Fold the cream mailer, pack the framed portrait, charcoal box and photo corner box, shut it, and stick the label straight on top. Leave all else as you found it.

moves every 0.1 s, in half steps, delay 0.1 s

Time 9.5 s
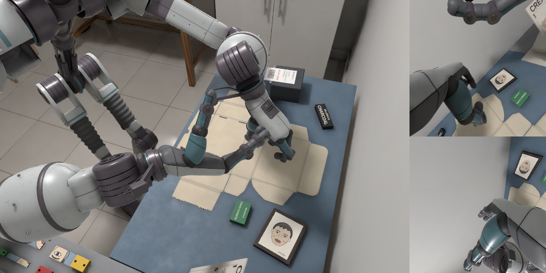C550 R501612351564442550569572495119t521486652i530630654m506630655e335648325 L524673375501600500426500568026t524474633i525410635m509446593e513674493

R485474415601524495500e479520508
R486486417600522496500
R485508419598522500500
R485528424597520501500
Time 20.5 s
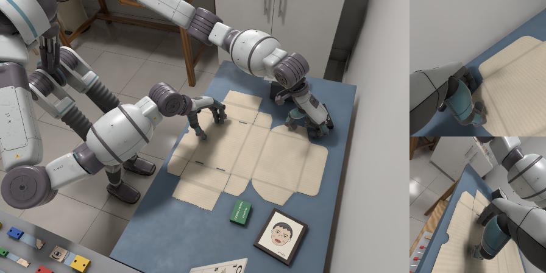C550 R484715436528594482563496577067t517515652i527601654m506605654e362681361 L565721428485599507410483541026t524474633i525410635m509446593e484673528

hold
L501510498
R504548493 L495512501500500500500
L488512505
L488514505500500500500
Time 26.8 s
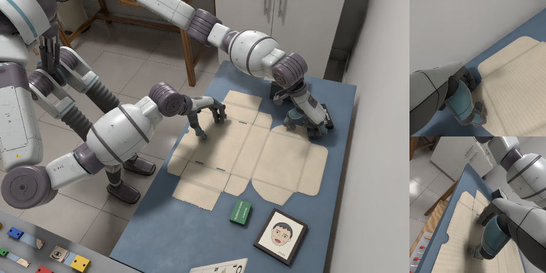C550 R484715436528594482563495577067t517515652i527600654m506605654e362681361 L563721428485599506410484541027t524474633i525409635m509446593e483675528

L492514505
Li500506500
L502510501505500508500
L503506499508500514500i501509499
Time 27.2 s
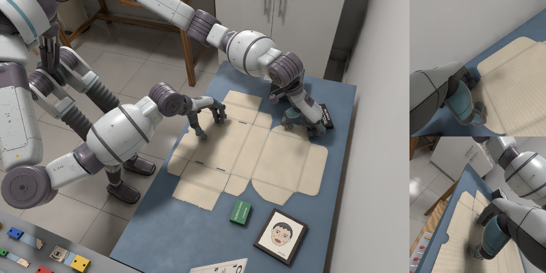C550 R484715436528594482563495577067t517515652i527600654m506605654e362681361 L562721429486599505410485541029t524474633i524404636m509446593e483677531

L504502500510500515500i501510499
L503498499508500514500i501511498
L502490501506500513500i501513497
L502482501506500513500i502513497
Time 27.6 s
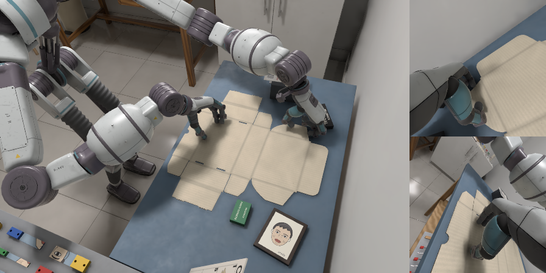C550 R484715436528594482563496577067t517515652i527600654m506605654e362681361 L562719429477597510412475541029t524474633i524404636m509446593e484673526

L499480502506500513500i502514496
L497478501507500511500i502515496
L494474503507500511500i502515496
L491468504506502510500i502516496
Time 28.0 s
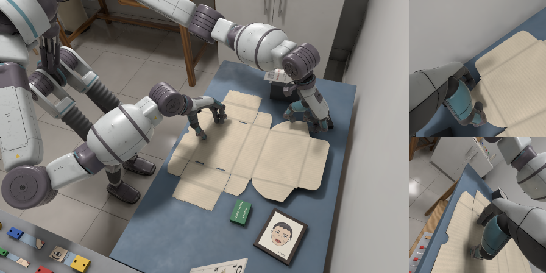C550 R484715436528594482563495577067t517515652i527600654m506605654e362680361 L562713429470595513414468540028t524474633i524406635m509446593e486667522

L483464509504504509500
L475464511503508506500i502514497
L466464515504514505500
L463468515502518504500i501510499
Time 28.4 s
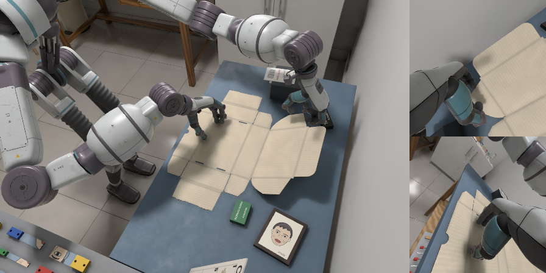C550 R484715436528594483563495577067t517515652i527600654m506605654e362680361 L559703431468593515416464542025t524474633i525413633m509446593e488664523

L472486511502514504500i501507500
Li500504501
L497516498i499500502
L502514497502502504500i499498502
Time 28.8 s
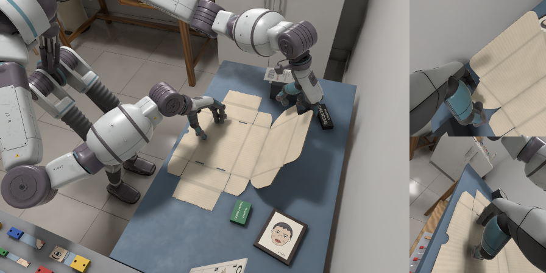C550 R484715436528594482563495577067t517515652i527600654m506605654e362681361 L554698433468593518420464547021t524474633i526419633m509446593e488665527

Li499496502
Li499495501
Li499496501
Li499497500
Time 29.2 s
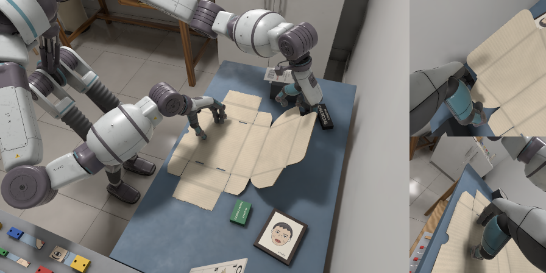C550 R484715436528594482563495577067t517515652i527600654m506605654e362681361 L554699433468593519420463548025t524474633i525413635m509446593e488665526

Li499498500
Li500498500
hold
L497498501500506500500i500500499e505498515
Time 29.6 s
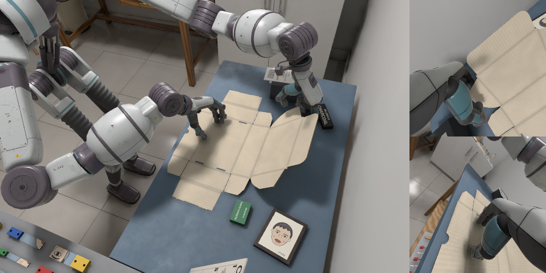C550 R484715436528594482563495577067t517515652i527600654m506605654e362681361 L554699433468593519420463548027t524474633i525409636m509446593e488665526

L481484512498522499500
L469474521498534496500
L469480521496538495500
L476490516493536496500
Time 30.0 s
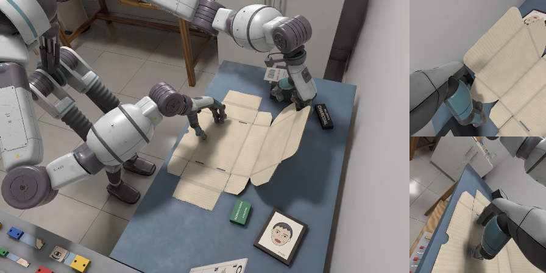C550 R484715436528594482563495577067t517515652i527600654m506605654e362681361 L549694437474594522428466560027t524474633i524408635m509446593e489666532

L483500513491536499500i500502499
L488508512491536504500i500503499
L494512510489536510500
L496516507492538514500
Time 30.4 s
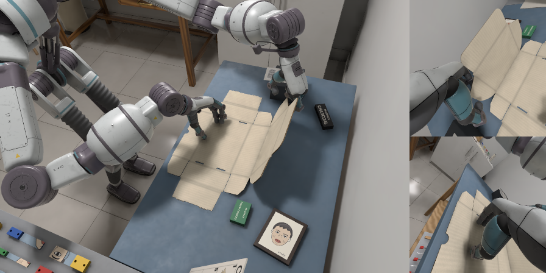C550 R484715436528594482563495577067t517514652i527600654m506605654e362681361 L546692440480596521445472579027t524474633i525408635m509446593e489669540

L499520506491538515500i500504500
L501522503491536515500
L503524502491536515500
L504524500492536514500
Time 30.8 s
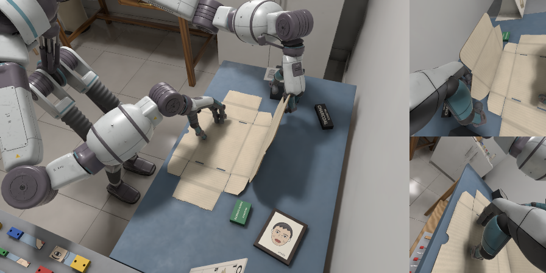C550 R484715436528594482563495577067t517515652i527600654m506605654e362681361 L544695442476595519469474592026t524474633i525411635m509446593e489670542

L505528499493536512500i500501500
L506532497492536509500
L509536493492538509500i500500501
L510538492492538509500
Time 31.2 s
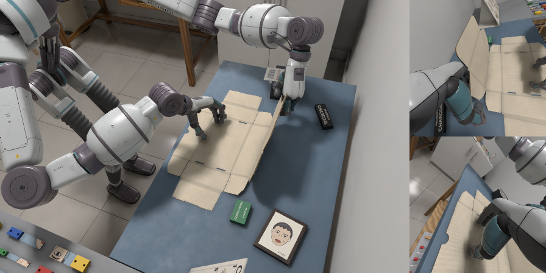C550 R484715436528594482563495577067t517515652i527600654m506605654e362681361 L544699442474595519496479598025t524474633i525411635m509446593e489669538

L509538489493538508500
L506540490493536508500i500499500
L505544487492534505500
L504550486492532505500i500499499
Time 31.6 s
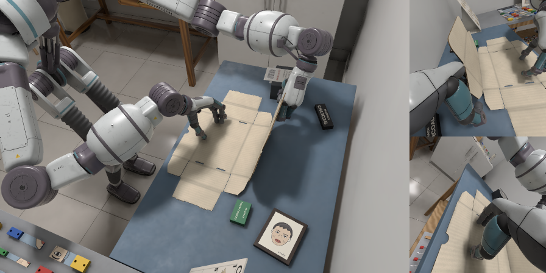C550 R484715436528594482563495577067t517515652i527600654m506605654e362681361 L545706441474595520522486596026t524474633i525411636m509446593e489665530

L500558481494528503500
L494564478494526503500
L493566477495524501500
L493550480496520502500
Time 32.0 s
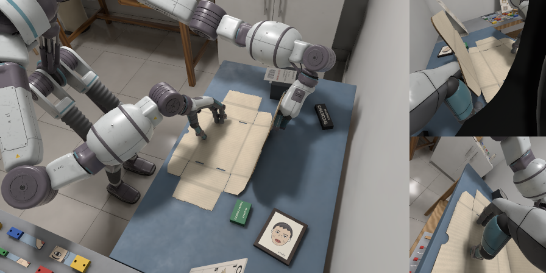C550 R484715436528594482563495577067t517515652i527600654m506605654e362681361 L543717437475595520541492591026t524474633i525410635m509446593e488662520

L495518488497512501500
L499488495498506499500
L496476500i500500501
L493470500501502498500
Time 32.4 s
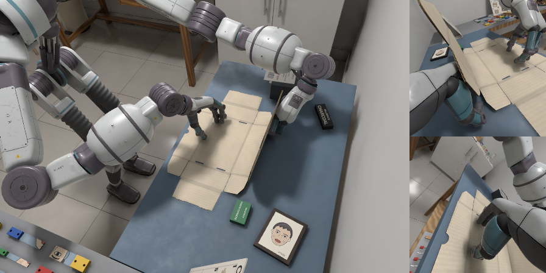C550 R484715436528594482563495577067t517515652i527600654m506605654e362681361 L541718436476595520548494588026t524474633i525410635m509446593e487661515

L488466505e506510536
L479464508498502499500e512510554
L468462516498502496500i500499500e509522571
L458466519497502494500e502536575
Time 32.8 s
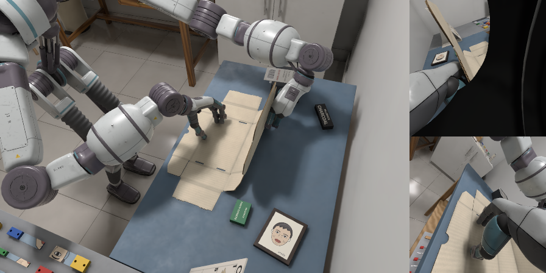C550 R484715436528594482563495577067t517515652i527600654m506605654e362680361 L538710437478596520548493587026t524474633i525410636m509446593e488663522

L449472519493502491500i500500499e495546579
L445482519491506488500i500500499e490548576
L443492518487512483500
L453500512489512484500
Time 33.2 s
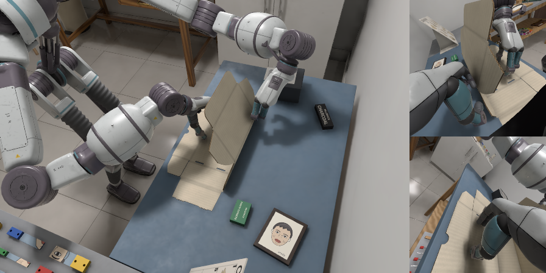C550 R484715436528594482563495577067t517515652i527600654m506605654e362681361 L527704441488598515550493586026t524474633i525410635m509446593e488671538

L476506505
hold
hold
Li500499501
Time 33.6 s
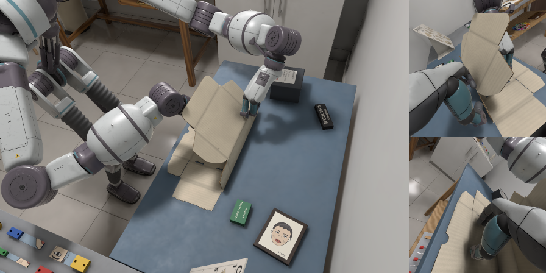C550 R484715436528594482563495577067t517515652i527600654m506605654e362681361 L522703442495599511553493585026t524474633i525410634m509446593e486676545

hold
L504510498500502500500
L494518499496506491500
L484528500492510479500i499498501
L480534498497510470500i499497502
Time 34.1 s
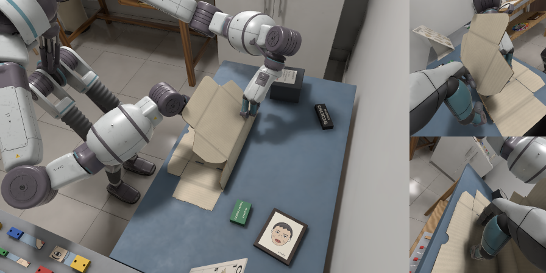C550 R484715436528594482563495577067t517515652i527600654m506605654e362681361 L522703442497599510554493584025t524474633i525411634m509446593e485676546

L482534494505506468500
L481530496509498468500i499497502
L478530501506490471500i499497502
L478530506501486475500
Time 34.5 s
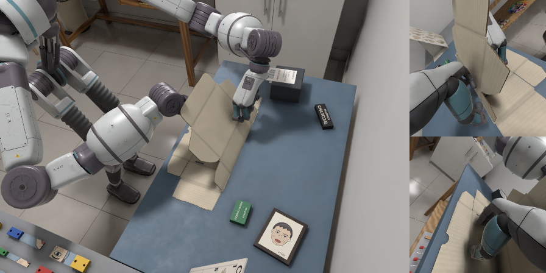C550 R484715436528594482563495577067t517515652i527600654m506605654e362681361 L518707442518598511554481582026t524474633i525410635m509446593e484680552

L480532507498486480500
L484534507498488485500
L484538507499490490500
L490534506501494494500
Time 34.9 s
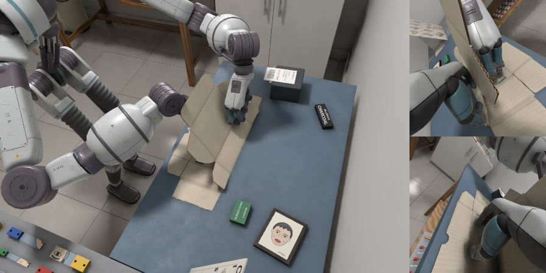C550 R484715436528594482563495577067t517515652i527600654m506605654e362681361 L515710444531594511542476587026t524474633i525411635m509446593e480684559

Li499496501
hold
hold
Li499496502
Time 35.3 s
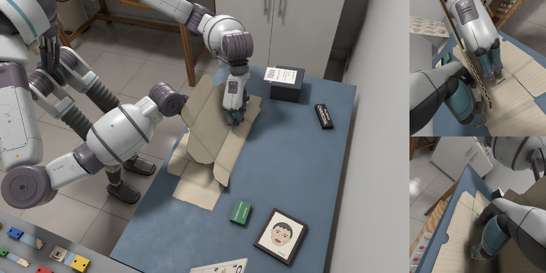C550 R484715436528594482563495577067t517515652i527600654m506605654e362681361 L514711444533594511537477590026t524474633i525410634m509446593e479686561

L497526501i499496503
hold
Li499495503
Li499495503
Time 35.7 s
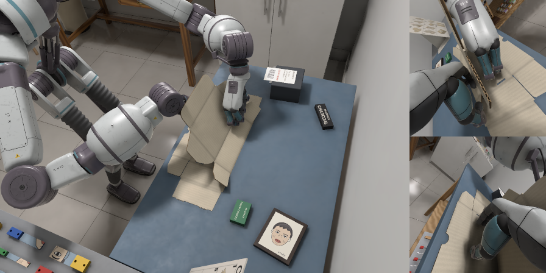C550 R484715436528594482563495577067t517515652i527600654m506605654e362681361 L514711444533594511537477590026t524474633i525410634m509446593e479686561

hold
Li499495504
hold
hold
hold
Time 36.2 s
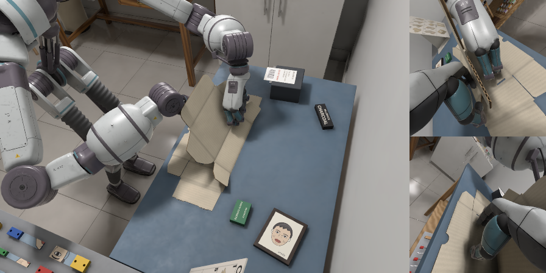C550 R484715436528594482563495577067t517515652i527600654m506605654e362681361 L514711444533594511538477590026t524474633i525411635m509446593e479686561

Li499494503
hold
Li499494504
Li499493504
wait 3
L500526500
L512518495508510510500
L527508490510518518500i499493503
L540500484511522525500i499493503
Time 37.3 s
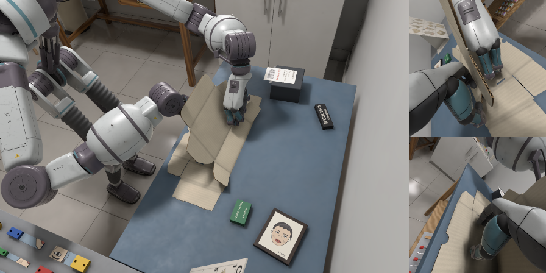C550 R484715436528594482563495577067t517515652i527600654m506605654e362681361 L514711444529595511542477588026t524474633i524409636m509446593e480685560

L546494481511520525500
L548496482507512527500
L550500483504502528500i500500499
L552508487504494528500i501502498
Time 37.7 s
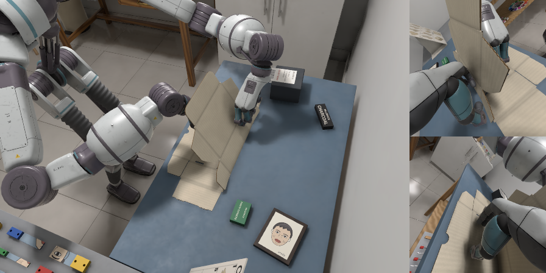C550 R484715436528594482563495577067t517515652i527601654m506605654e362681361 L521709441513598513555482582029t524474633i524403638m509446593e484679549

L555512486504490528500i501503498
L555516486504488528500i501504499
L550518486503488527500i500504499
L536516491501490517500i500503499
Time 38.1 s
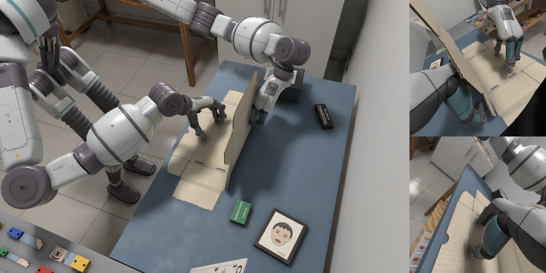C550 R484715436528594482563495577067t517515652i527600654m506605654e362681361 L530710439491598515552492585027t524474633i525408636m509446593e486673538

hold
hold
L504506498
hold
